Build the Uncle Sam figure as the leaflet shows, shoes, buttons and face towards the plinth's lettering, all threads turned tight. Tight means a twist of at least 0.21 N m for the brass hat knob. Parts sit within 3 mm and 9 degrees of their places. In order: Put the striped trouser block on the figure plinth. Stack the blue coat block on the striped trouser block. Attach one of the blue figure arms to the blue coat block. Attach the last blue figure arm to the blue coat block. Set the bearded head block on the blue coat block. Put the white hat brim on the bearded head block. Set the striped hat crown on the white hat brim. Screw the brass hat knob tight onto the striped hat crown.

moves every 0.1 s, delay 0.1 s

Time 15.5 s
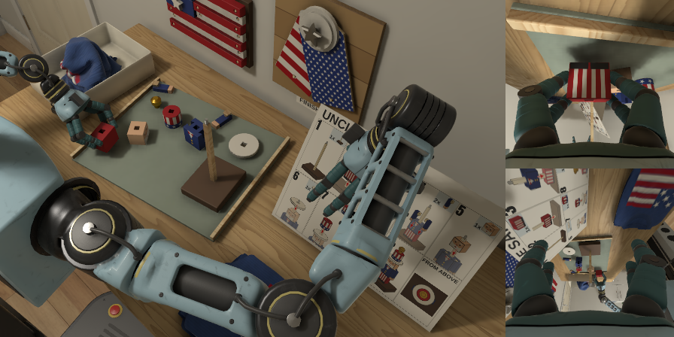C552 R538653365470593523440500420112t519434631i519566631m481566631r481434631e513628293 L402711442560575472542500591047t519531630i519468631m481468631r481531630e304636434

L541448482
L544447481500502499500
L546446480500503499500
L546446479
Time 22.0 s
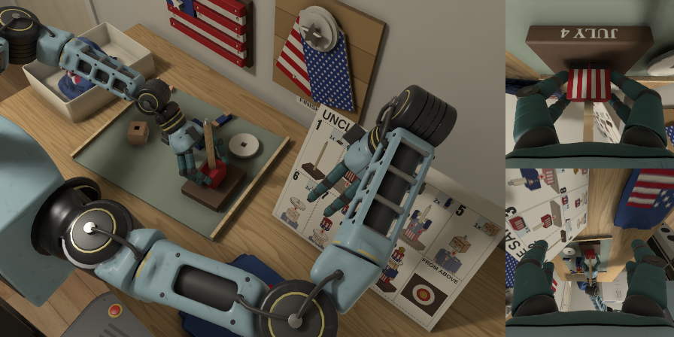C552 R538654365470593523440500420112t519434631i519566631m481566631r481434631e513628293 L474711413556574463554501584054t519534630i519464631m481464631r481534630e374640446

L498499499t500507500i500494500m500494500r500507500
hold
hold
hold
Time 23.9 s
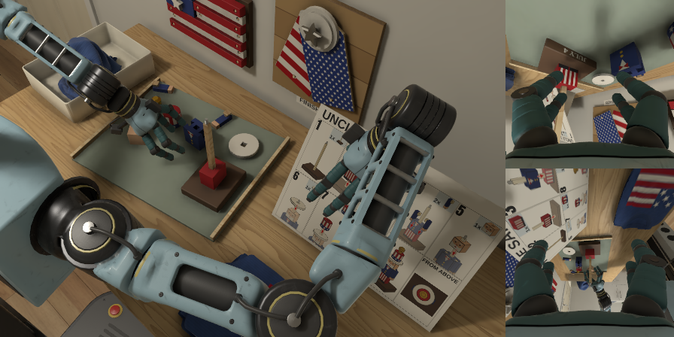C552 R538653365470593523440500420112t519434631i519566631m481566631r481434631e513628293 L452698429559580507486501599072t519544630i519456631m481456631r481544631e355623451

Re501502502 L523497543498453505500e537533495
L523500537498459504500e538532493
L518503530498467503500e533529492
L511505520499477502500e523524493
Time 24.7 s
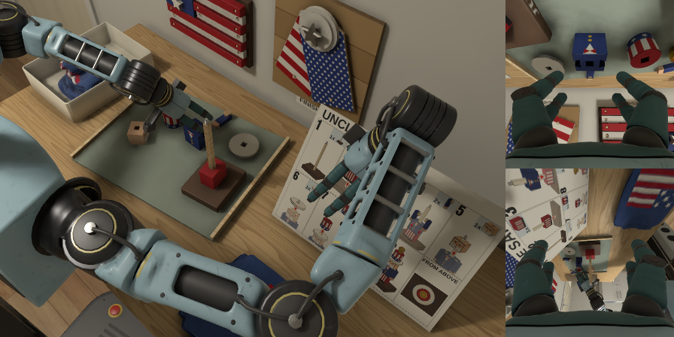C552 R538654365470593523440500420112t519434631i519566631m481566631r481434631e513628293 L461699447536585539426500567072t519544630i519456631m481456631r481544631e369638448

hold
hold
hold
hold
L499505500
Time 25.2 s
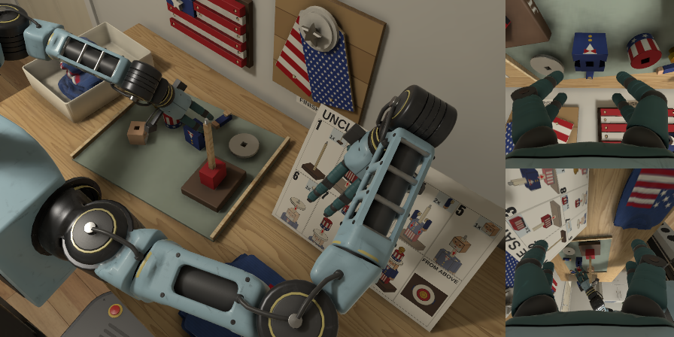C552 R538654365470593523440500420112t519434631i519566631m481566631r481434631e513628293 L461699448535585539425500567072t519544630i519456631m481456631r481544631e369639448

L499513500
L499524501
L499532501
L499534500
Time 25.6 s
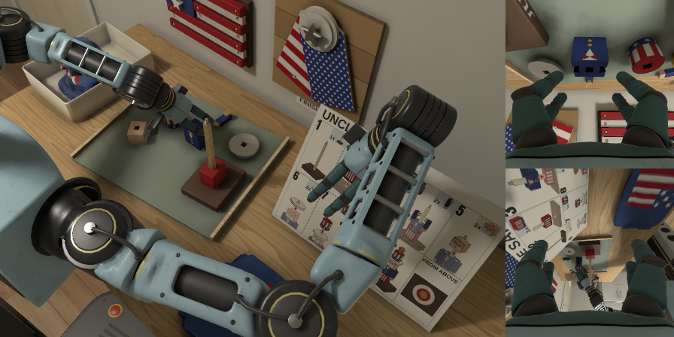C552 R538654365470593523440500420112t519434631i519566631m481566631r481434631e513628293 L461704448535585539425500566072t519544630i519456631m481456631r481544631e370640448

L499531499
L499524499e502519495
L499516499e499517496
L499508500e500513497
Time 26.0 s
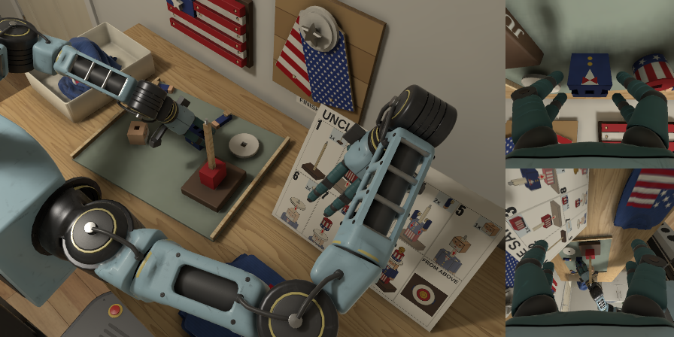C552 R538654365470593523440500420112t519434631i519566631m481566631r481434631e513628293 L461712448535585539425500567072t519544630i519456631m481456631r481544631e371646447

hold
hold
hold
hold
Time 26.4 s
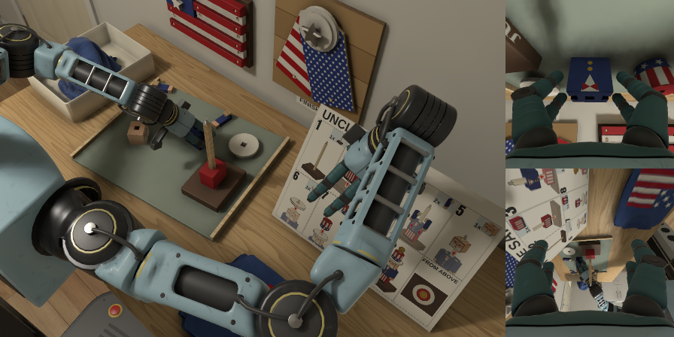C552 R538654365470593523440500420112t519434631i519566631m481566631r481434631e513628293 L461715448535585539425500567072t519544630i519456631m481456631r481544631e370649446

Lt500487500i500512500m500512500r500487500
hold
Lt500487500i500512500m500512500r500487500
Lt500497500i500504500m500505500r500495500
Lt500488498i500521496m500521496r500480496
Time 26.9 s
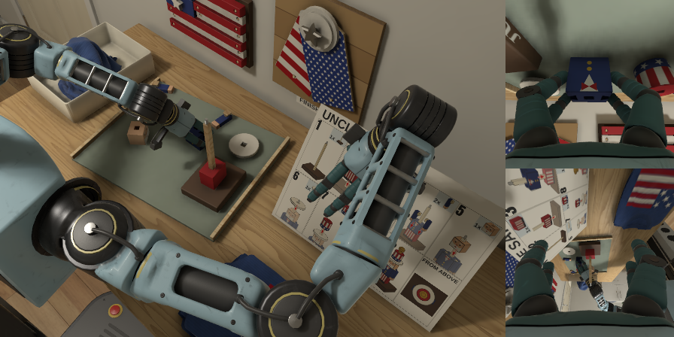C552 R538654365470593523440500420112t519434631i519566631m481566631r481434631e513628293 L461715448535585539425500567053t519534631i519464631m481465631r481534631e370649446

Lt500477493i500538487m500537487r500464487
Lt500471490i500545481m500544481r500457481
Li500543482
L498497499m500543482r500458482
L498493499t500473491
L499483498500503500500m500542482r500459483
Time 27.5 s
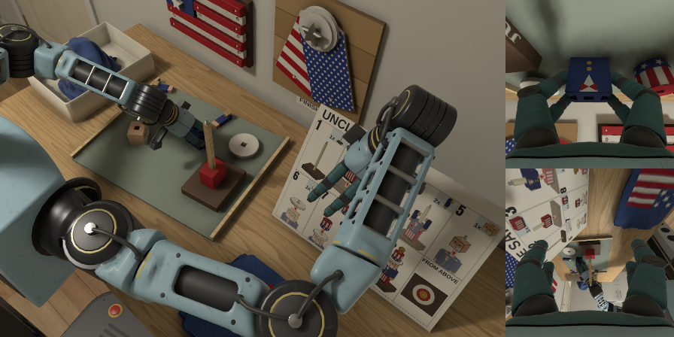C552 R538654365470593523440500420112t519434631i519566631m481566631r481434631e513628293 L461714448535585539425500567049t519532630i519466631m481467631r481532631e370649446

L500472495500509500500
L502458491500518500500t500474492i500542483m500541483r500460484
L503446486500527500500
L504438483500535500500e484468509
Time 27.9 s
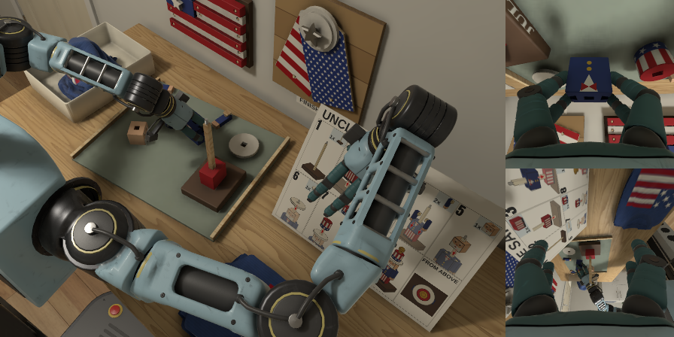C552 R538654365470593523440500420112t519434631i519566631m481566631r481434631e513628293 L462706446539585535433500574049t519532630i519466631m481467631r481532631e368646447

L505433480500540500500e483466508
L506430479500544499500e485467506
L507429478500545499500e490470504
Re501500502 L507428478500546499500e496473501
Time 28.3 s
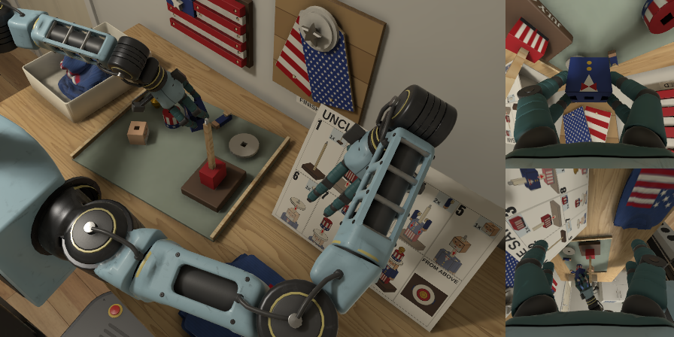C552 R538654365470593523440500420112t519434631i519566631m481566631r481434631e513628293 L464685440550585516470500595049t519532630i519466631m481467631r481532631e363636450

L507428477500546499500
L508429476500545499500
L509432475499544499500
L510441470499539499500
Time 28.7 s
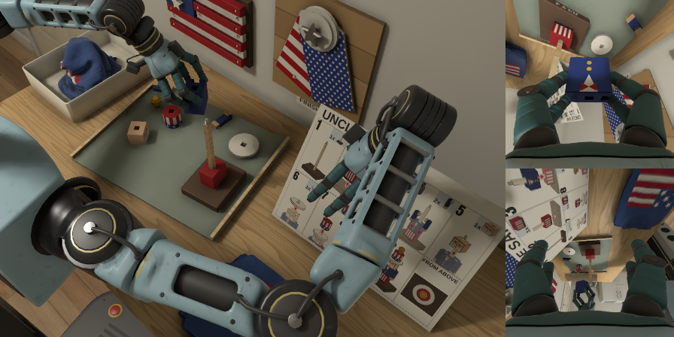C552 R538654365470593523440500420112t519434631i519566631m481566631r481434631e513628293 L467664432552585491517499598049t519532630i519466631m481467631r481532631e363628450

L512455463499532499500
L513474458500523499500
L513492457500514500500
L511503464
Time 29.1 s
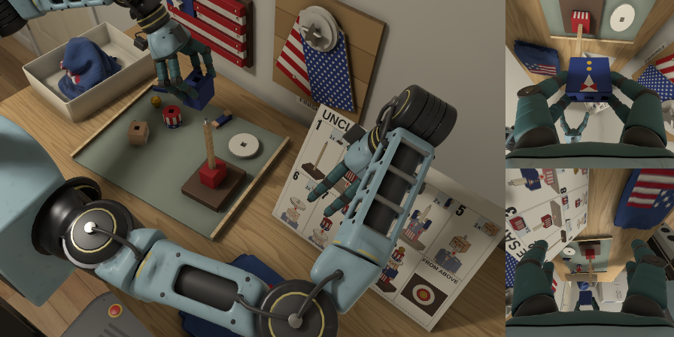C552 R538654365470593523440500420112t519434631i519566631m481566631r481434631e513628293 L471650421546585474549500587049t519532630i519466631m481467631r481532631e371623448

L507507474
L504507485
L501504493
L499502497500500499500
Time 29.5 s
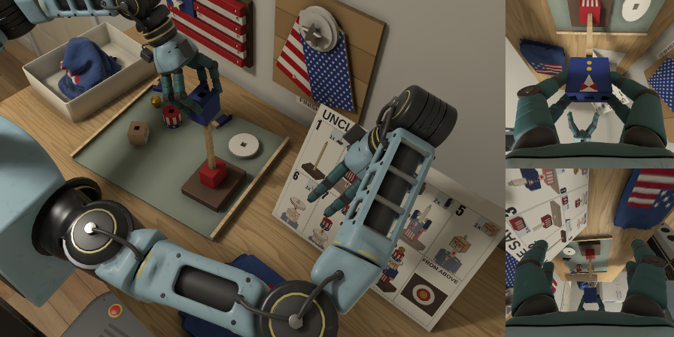C552 R538654365470593523440500420112t519434631i519566631m481566631r481434631e513628293 L474652413545585472552500585049t519532630i519466631m481467631r481532631e376623446

hold
hold
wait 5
L499501500
L499503500500501500500
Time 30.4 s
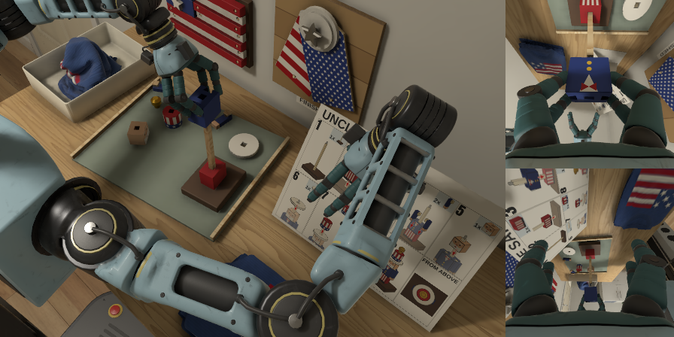C552 R538654365470593523440500420112t519434631i519566631m481566631r481434631e513628293 L474653413545585472552500585049t519532630i519466631m481467631r481532631e376624446

L500507500
L500510500499501501500
L500513500
L500515499499501500500
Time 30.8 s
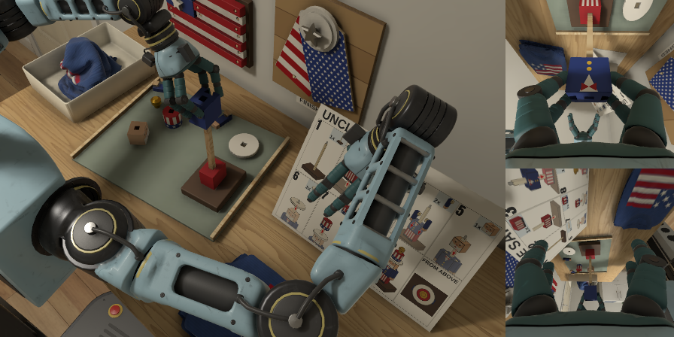C552 R538654365470593523440500420112t519434631i519566631m481566631r481434631e513628293 L474655413545585472553500585049t519532630i519466631m481467631r481532631e377625446

L499520499
L499526499
L498537500
L498546500
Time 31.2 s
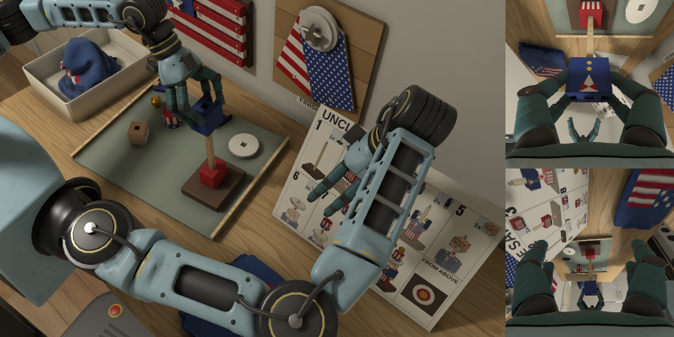C552 R538654365470593523440500420112t519434631i519566631m481566631r481434631e513628293 L474661413544585471554501584049t519532630i519466631m481467631r481532631e376628446

L498553500
L498556500
L498557500
L498555499
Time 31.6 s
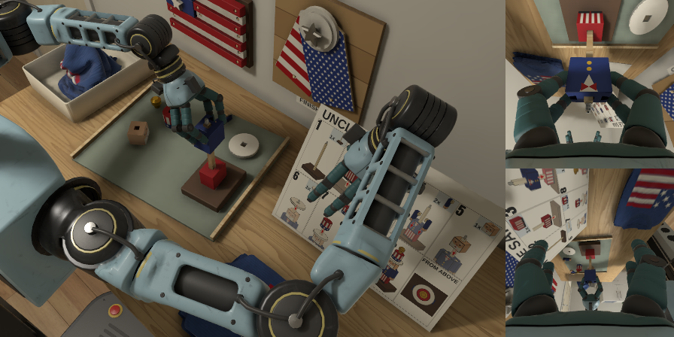C552 R538654365470593523440500420112t519434631i519566631m481566631r481434631e513628293 L475676413544585470554501584049t519532630i519466631m481467631r481532631e376635446

L498548499
L498538499
L498526499
L498516499
